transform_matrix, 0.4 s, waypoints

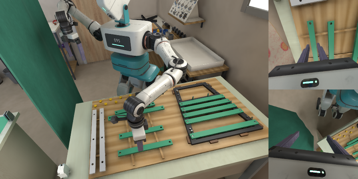R 310 -250 266, 0 0 -100, 0 100 0, 128. L 574 403 70, 0 0 -100, -73 -68 0, 34. Base. Camera 873 643 724, -61 -47 -64, -54 84 -10
right matrix: -1.000 0.000 0.001 0.310 0.000 1.000 0.001 -0.250 -0.001 0.001 -1.000 0.266; gripper: 0.128
left matrix: 0.680 -0.733 -0.002 0.574 -0.733 -0.680 0.000 0.403 -0.002 0.001 -1.000 0.070; gripper: 0.034
base: 0.000 0.000 0.000

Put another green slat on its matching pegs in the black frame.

right matrix: -1.000 0.000 0.000 0.310 0.000 1.000 0.001 -0.250 0.000 0.001 -1.000 0.266
left matrix: 0.680 -0.733 0.003 0.574 -0.733 -0.680 0.000 0.403 0.002 -0.002 -1.000 0.034
